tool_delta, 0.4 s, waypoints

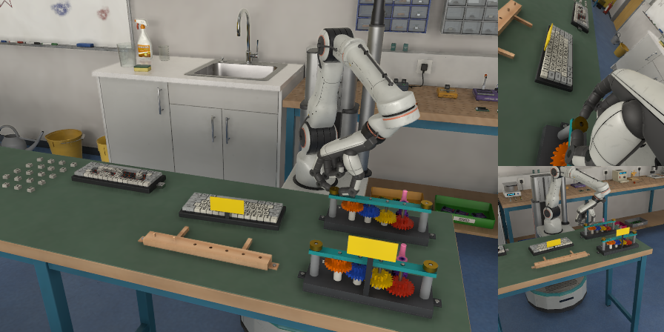R 234 569 1069, -1 100 -1, -79 0 61, 11, tips 26 43 154, 26 87 156, 9 64 89, -14 61 80, -31 60 73. Base. Camera 1513, 0 41 91, 100 0 0

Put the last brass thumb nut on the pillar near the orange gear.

R501497501500498599489t500510496i501492496m500499501r500500500l501500500 B500500500
